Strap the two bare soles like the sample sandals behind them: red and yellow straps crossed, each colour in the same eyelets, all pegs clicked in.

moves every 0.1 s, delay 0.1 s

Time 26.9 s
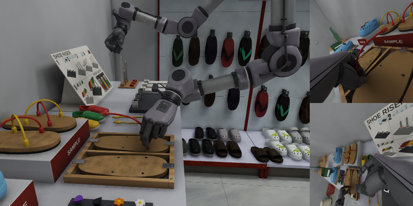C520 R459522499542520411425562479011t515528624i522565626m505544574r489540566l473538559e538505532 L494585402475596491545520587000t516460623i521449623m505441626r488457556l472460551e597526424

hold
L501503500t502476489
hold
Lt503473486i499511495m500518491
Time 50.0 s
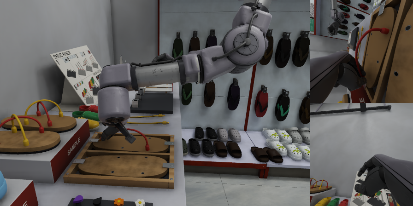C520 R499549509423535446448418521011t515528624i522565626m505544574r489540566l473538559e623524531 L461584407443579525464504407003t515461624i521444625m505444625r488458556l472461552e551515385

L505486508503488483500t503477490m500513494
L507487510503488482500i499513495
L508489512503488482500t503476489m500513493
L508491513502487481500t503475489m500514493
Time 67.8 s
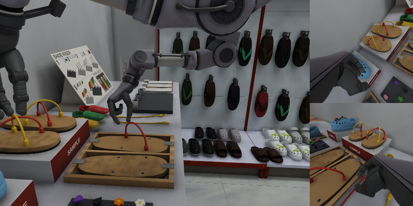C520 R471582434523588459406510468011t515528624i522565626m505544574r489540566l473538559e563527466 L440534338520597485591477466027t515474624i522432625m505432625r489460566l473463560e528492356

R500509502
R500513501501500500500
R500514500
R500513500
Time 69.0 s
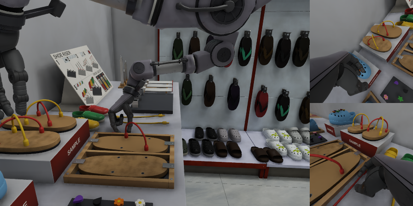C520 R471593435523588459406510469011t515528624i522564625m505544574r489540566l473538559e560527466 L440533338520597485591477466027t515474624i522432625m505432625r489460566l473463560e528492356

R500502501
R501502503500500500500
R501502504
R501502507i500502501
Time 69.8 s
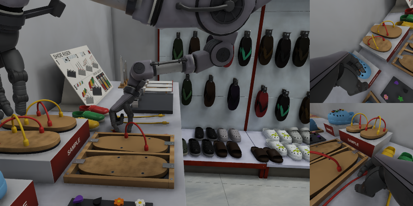C520 R471594438522588459406509469011t515528624i522564626m505544574r489540566l473538559e560527469 L440533338520597485591477466027t515474624i522432625m505432625r489460566l473463560e528492356

R502502510
R502500507i500501500
R502498504
R502496502500499500500
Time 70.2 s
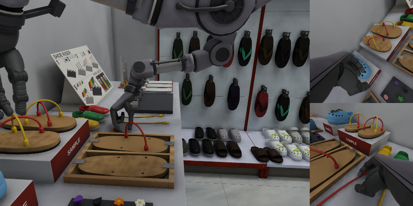C520 R471593442523588459406509469011t515528624i522566626m505544574r489540566l473538559e561526472 L440534338520597485591477466027t515474624i522432625m505432625r489460566l473463560e528492356

R500494500501497501500
R498491499504492504500i500499500
R498488498506487507500
R497487498507483509500
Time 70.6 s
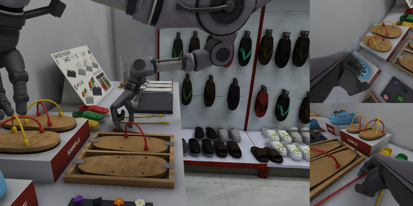C520 R471591442523590463407508463011t515528624i522566626m505544574r489540566l473538559e561527472 L440534338520597485591476466027t515474624i522432625m505432625r489460566l473463560e528492356

R496488498507482509500
R494488498507482509500
R493489498507483508500
R492489498507482508500
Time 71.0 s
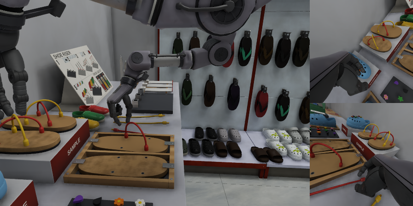C520 R469586442517596478419501441011t515528624i522565626m505544574r489540566l473538559e559526471 L440533338520597485591477466027t515474624i522432625m505432625r489460566l473463560e528492356

R492491499507482509500
R491492499507482509500
R492493499507483508500
R493495499506485507500
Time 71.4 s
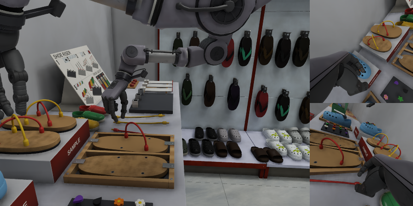C520 R466582442508599492438499421011t515528624i522565626m505544574r489540566l473538559e554525468 L441534338520597485591476466027t515474624i522432625m505432625r489460566l473463560e528492356

R495497499505488506500
R498499499503494504500
hold
R500500500500500500500
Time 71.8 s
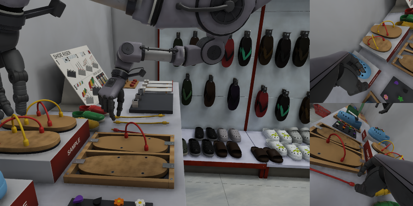C520 R463580442500600500452500412011t515528624i522565626m505544574r489540566l473538559e552524466 L440534338520597485591477466027t515474624i522432625m505432625r489460566l473463560e528492356

hold
hold
hold
R499507500
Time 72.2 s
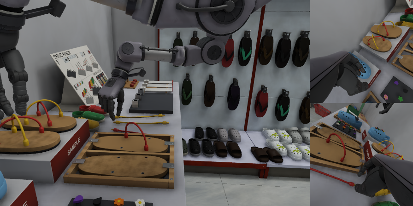C520 R463580442500600500453500412011t515528624i522565626m505544574r489540566l473538559e552524466 L440534338520597485591477466027t515474624i522432625m505432625r489460566l473463560e528492356

R498515500
R498519499
R499521499
R499521499500501499500
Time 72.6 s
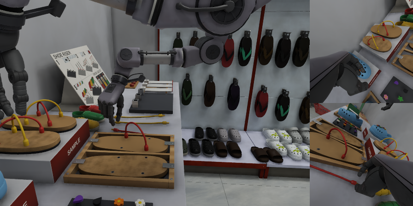C520 R462587441500600500452500412011t515528624i522565626m505544574r489540566l473538559e550524466 L440533338520597485591477466027t515474624i522432625m505432625r489460566l473463560e528492356

R499518500t500502500i500497500
R499513500t500505500i499494500
R500508500i499494500
Rt500505500i499493500
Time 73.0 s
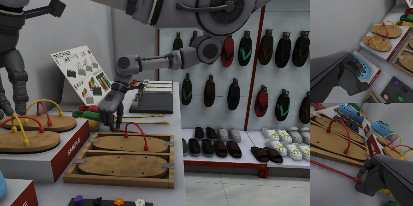C520 R462593441501600500452500412006t515531624i522561626m505544574r489540566l473538559e548523465 L440533338520597485591477466027t515474624i522432625m505432625r489460566l473463560e528492356

Rt500505500i499494500
Rt500503500i499493499
R502504503t501506498i500492497
Rt502512496i499487494m500500497r500500497l500500498
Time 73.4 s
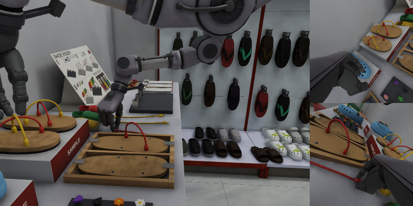C520 R461593441501600499452500412002t515534625i521557627m505544574r489540566l473538559e547523465 L440534338520597485591477466027t515474624i522432625m505432625r489460566l473463560e528492356

Rt502518493i498482491
Rm500500497r500500497l500500497
Rm500500497r500500497
Rm500500497l500500498
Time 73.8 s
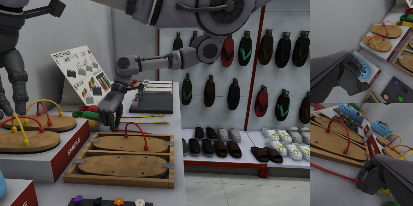C520 R461594441501600500452500412000t513535624i521556625m505544571r489540562l473538557e548523465 L440533338520597485591477466027t515474624i522432625m505432625r489460566l473463560e528492356

Rt505517495m500500497r500500497l500500498
hold
R502500502m500500497r500501497l500501498
R502496501
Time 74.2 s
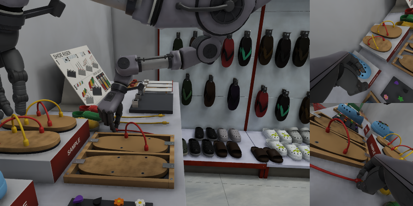C520 R461594441501600500452500412000t513536624i521556625m505544567r489540559l473538554e548523465 L440533338520597485591477466027t515474624i522432625m505432625r489460566l473463560e528492356

R501488500t505517494m500500497r500501498l500501498
R500479500
R499466499
R498453498m500501499r500501499l500501499
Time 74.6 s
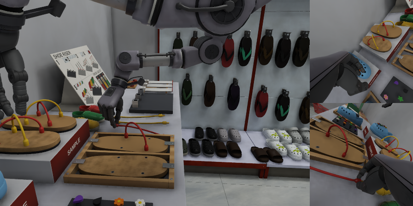C520 R462587441501600500452501412000t513535624i521556625m505544564r488542557l473539552e549524465 L440533338520597485591477466027t515474624i522432625m505432625r489460566l473463560e528492356

R497447495
R496446494499502498500
R495445493498506495500
R493446491498510493500
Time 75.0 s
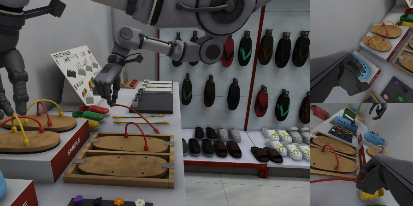C520 R461564439502600499449501414000t513536624i521556625m505545563r488543556l472540551e550524465 L441534338520597485591476466027t515474624i522432625m505432625r489460566l473463560e528492356

R491447488497512492500t506517494
R490449484497513491500
R486454478497513490500
R482460470496513491500
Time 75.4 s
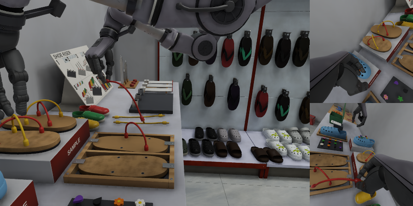C520 R457541433513599494435504424000t514535624i521556625m505545563r488543556l472540551e542520459 L441534338520597485591476466027t515474624i522432625m505432625r489460566l473463560e528492356

R478467463497513491500
R476476459497513491500
R475482456497513491500
R475487455497512492500
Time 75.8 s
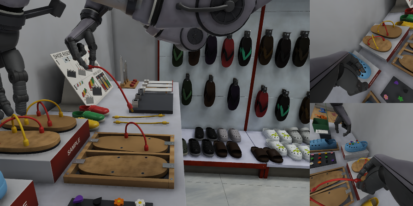C520 R448528416525596485422511438000t514535624i521556625m505545563r488543556l472540551e529511445 L440533338520597485591477466027t515474624i522432625m505432625r489460566l473463560e528493356

R474490453497512492500
R474493452497513492500
R475496456497514492500
R477498461497514492500
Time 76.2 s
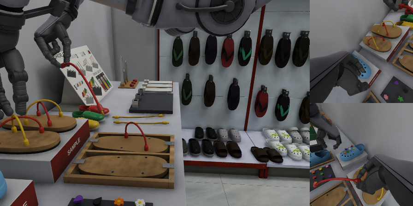C520 R437524395534591476414520453000t514535624i521556625m505545563r488543556l472540551e519497433 L440533338519597485591477466027t515474624i522432625m505432625r489460566l473463560e528493356

R480499466497513492500
R484500473496513493500
R490501482497512493500t506518493
R494502490497510494500
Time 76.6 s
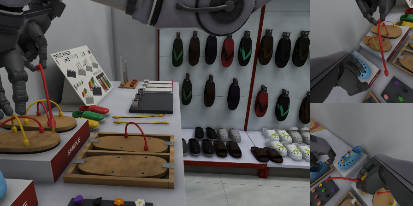C520 R430523381540585464410530469000t514535624i521556625m505545563r488543556l472540551e511483428 L440533338519597485591477466027t515474624i522432625m505432625r489460566l473463560e528493356

R496501495498506497500
hold
hold
hold
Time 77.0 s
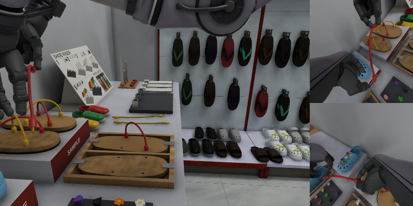C520 R429523379541582460409533475000t515535624i521556625m505545563r488543556l472540551e510479427 L440534338520597485591477466027t515474624i522432625m505432625r489460566l473463560e528492356

hold
B500495496
B500485485
B499471471
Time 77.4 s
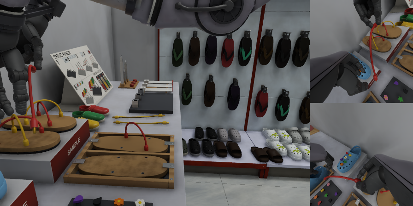C520 R428523381540582459409533476000t515535624i521556625m505545563r488543556l472540551e510479428 L440533340520597485591476465027t515474624i522432625m505432625r489460566l473463560e528492356

B498457458
B498447448
B497442443
B497440441
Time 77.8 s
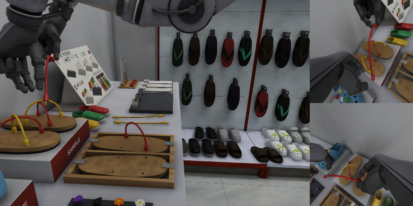C520 R423523424534582455406533489000t515535624i521556625m505545563r488543556l472540551e510479455 L429533382517597483585477453027t515474624i522432625m505432625r489460566l473463560e519492382

B497442442
B497449448
B498457457
B499470470
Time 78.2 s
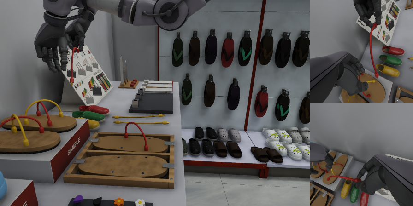C520 R425523477526582449406533504000t515535624i521556625m505545563r488543556l472540551e516479494 L424533435514597480576476440027t515474624i522432625m505432625r489460566l473463560e513492420

B500486485
hold
hold
hold
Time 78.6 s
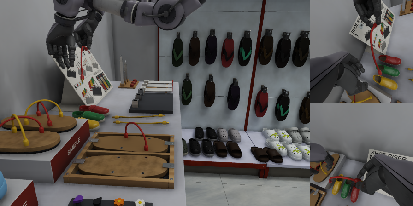C520 R427524489524582448406533508000t515535624i521556625m505545563r488543556l472540551e519479507 L424533447513597479574476437027t515474624i522432625m505432625r489460566l473463560e512492434

hold
hold
hold
hold
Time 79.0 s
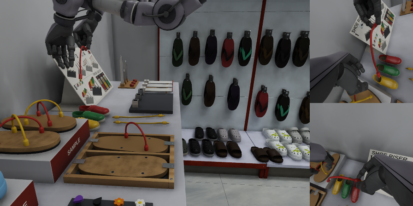C520 R427524489524582448406533508000t515535624i521556625m505545563r488543556l472540551e519479507 L424534446513597480574476437027t515474624i522432625m505432625r489460566l473463560e512492433

hold
hold
hold
hold
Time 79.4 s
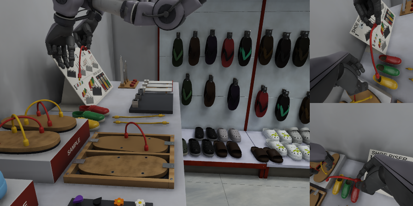C520 R427524489524582448406533508000t515535624i521556625m505545563r488543556l472540551e519479507 L424534447513597480574476437027t515474624i522432625m505432625r489460566l473463560e512492433

hold
hold
hold
hold
L507505504500499500500
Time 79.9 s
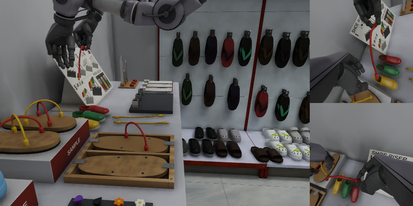C520 R427524489524582448406533508000t515535624i521556625m505545563r488543556l472540551e519479507 L424534447513597480574476437027t515474624i522432625m505432625r489460566l473463560e512492433

L514511509499498500500
L517516512499497501500
L515517510499497501500t500498500i500501500m500502500
L511514506t500495500i500504500m500505500
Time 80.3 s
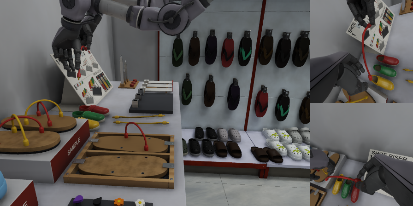C520 R427524489525582448406533508000t515535624i521556625m505545563r488543556l472540551e519479507 L428537450513597479576477439027t515474624i522432625m505432625r489460566l473463560e517497436

L506509504i499508500m500505500
Lt500496500i500504500m500505500
Lt500496500i500504500m500505500
L500500500i500503500m500504500
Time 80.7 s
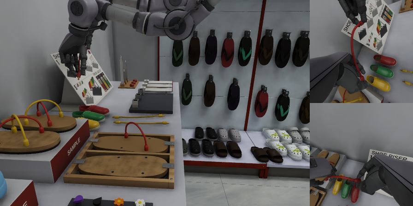C520 R427523489524582448406533508000t515535624i521556625m505545563r488543556l472540551e519479507 L431542452513597479577476440017t515470624i522438625m505437625r489460566l473463560e520500438

Lt500496500
Lt501494498i500503499m500503498l500500499
Lt501500500i500501500m500502500
Lt500502500i500504500m500500501
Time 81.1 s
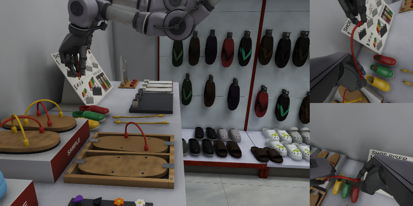C520 R427524489524582448406533508000t515535624i521556625m505545563r488543556l472540551e519479507 L431542452513597479577476440008t515465624i521442625m505441625r489460566l473463560e520500438

hold
Li500504500l500500501
Li500504500m500499499
Lt500499500i500503500m500503499
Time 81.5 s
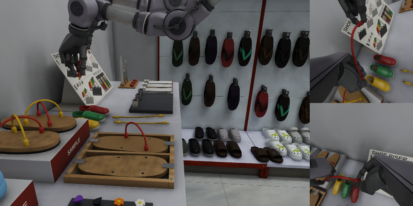C520 R427524489524582448406533508000t515535624i521556625m505545563r488543556l472540551e519479507 L431542452513597479577476440009t515467624i521445625m505441626r489460566l473463559e520500438

Lt501489497i500504498m500507497r500500498l500499498
Lt501487496i500504497m500508497r500500497l500500497
Ri499483493 Lr500500497
Lt501487496i500504499m500508497r500500497l500500498
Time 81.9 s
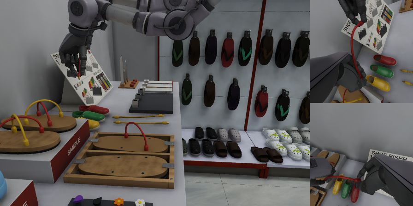C520 R427524489524582448406533508000t515535624i521556625m505545563r488543556l472540551e519479507 L431542452513597479577476440003t516464623i521449624m505443625r489460564l473462558e520500438

Lt501485495i500505499m500510496r500500497l500500498
Lt501483494i500506498r500500497l500500498
Lt501482493i499507497m500511495r500499497l500500498
Lm500512495r500499497l500499498
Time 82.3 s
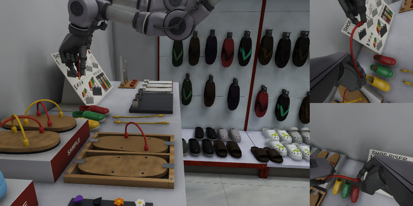C520 R427524489524582448406533508000t515536624i521556626m505545563r488543556l472540551e519479507 L431542452513597479577476440001t516463623i521450624m505443626r489460560l473462555e520500438

Lt501481493i499507497m500512494l500499498
Lr500499498l500499498
hold
Li499507497m500513494r500499499l500499499
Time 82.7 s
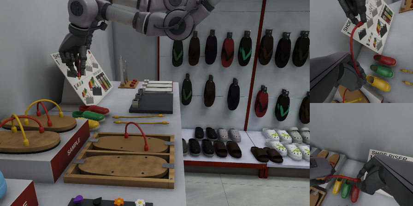C520 R427524489524582448406533508000t515536624i521556626m505545563r488543556l472540551e519479507 L431542452513597479577476440000t516462623i521451624m505443626r488458557l473461553e520500438

Lt501484494i500504498m500510495r500500501
Lt500496498i501494501m500501498r500501504l500501503
Lt499508500i501485501m500492499r500500507l500500505
L500499500t499512501i502483502m500490500r500500507l500500506
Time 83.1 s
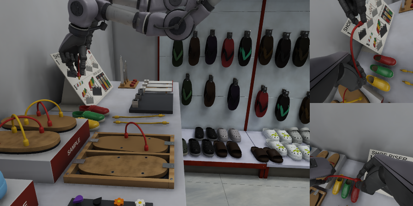C520 R427524489524582448406533508000t515536624i521556626m505545563r488543556l472540551e519479507 L431542452513597479577476440003t516462623i521448624m505441625r488459559l473461554e520500438

Lt499513501i501485501m500491500r500501505l500501505
Lt500506501i501494501m500496501r500502503
L493489496m500499500
L483472490
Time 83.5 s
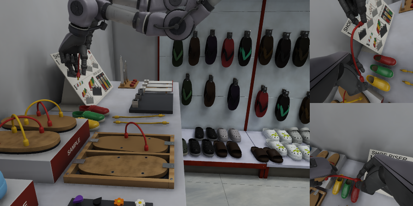C520 R427524489524582448406533508000t515536624i521556626m505545563r488543556l472540551e519479507 L431541452514597479577476440028t515475624i522431626m505432626r489460566l473462560e520500438

L482471489
L491486494
hold
hold
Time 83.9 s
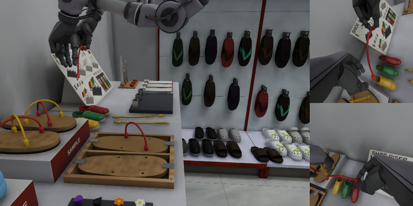C520 R427524489524582448406533508000t515536624i521556626m505545563r488543556l472540551e519479507 L426533448514597479577476440028t515475625i522432626m505432625r489460566l473462560e514495435

hold
hold
L501501501
L502508502499501500500
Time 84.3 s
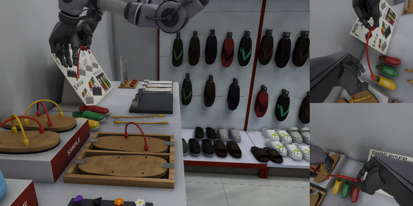C520 R427524489524582448406533508000t515536624i521556626m505545563r488543556l472540551e519479507 L426533448513597479577476440028t515475625i522432626m505432625r489460566l473462560e514495435

Rt503517494 L504515504498502501500
L507518505497503501500
L509518506497503501500t500497500i500503500m500502500
L507513504t500494500i499506500m500505500
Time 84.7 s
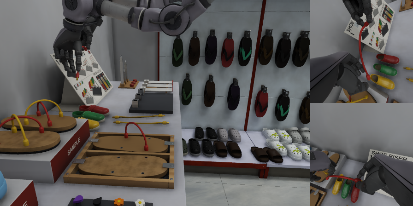C520 R427524489524582448406533508000t514536624i521556626m505545563r488543556l472540551e519479507 L428539450512596475575475439027t515474625i522432626m505432625r489460566l473462560e517497437

L505508502t500494500i499506500m500505500
Lt500495500i499507500m500505500
L500501501t500495500m500505500
Lt500496499i500503499m500502499
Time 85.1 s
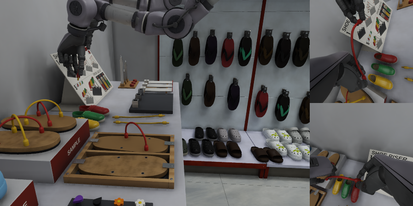C520 R427524489524582448406533508000t514536624i521556626m505545563r488543556l472540551e519479507 L430542451511596474574475438014t515468625i522440626m505438625r489460566l473462560e519499438

Lt501488496i499507497m500506497r500500498l500500498
Lm500505498r500500497
Li499507498r500500497l500500497
Lt502486496i499511497m500504499r500500497
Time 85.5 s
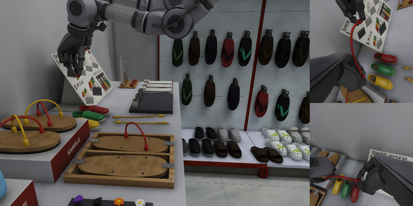C520 R427524489524582448406533508000t514536624i521556626m505545563r488543556l472540551e519479507 L430542451511596474575475438005t515463623i521441625m505444623r489460564l473462558e519499438

Lt503483494i499513496m500506498r500500497l500500498
Lt503482493i499513495m500506497r500500497l500500498
Lt503483494m500506497r500500497l500500498
Li499512496r500499497l500500498
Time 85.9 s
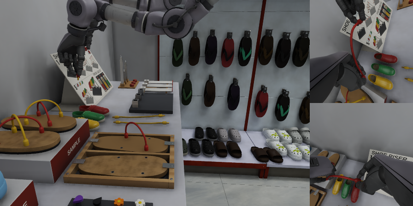C520 R427524489524582448406533508000t514536624i521556626m505545563r488543556l472540551e519479507 L430542451511596474575475438003t514462623i521442626m505445623r489460560l473462555e519499438

Ll500499498
hold
Lt502482493i499513495r500499499l500499498
Rt504513496i499486495
